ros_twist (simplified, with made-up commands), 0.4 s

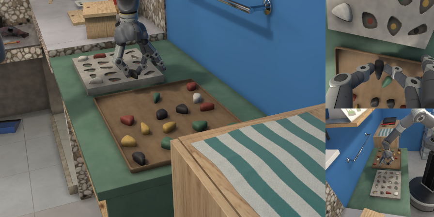R 536 -252 94, 0 0 -100, 83 -56 0, 17, tips 0 -23 175, 30 103 173, 0 17 178, -30 99 175. Base. Camera -622 -1006 628, 78 44 -45, 46 -88 -5

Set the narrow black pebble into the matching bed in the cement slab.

twist: {linear: {x: 0.177, y: 0.021, z: -0.003}, angular: {x: -0.01, y: -0.01, z: -1.38}}
gripper: {position: 0.002}
thumb: {thumb_x: 0.000, thumb_y: 0.000, thumb_z: 0.000}
index: {index_x: 0.000, index_y: -0.009, index_z: 0.002}
middle: {middle_x: 0.000, middle_y: 0.000, middle_z: 0.000}
ring: {ring_x: 0.000, ring_y: -0.009, ring_z: 0.003}
cmd_vel: {linear: {x: 0.000, y: 0.000}, angular: {z: 0.000}}
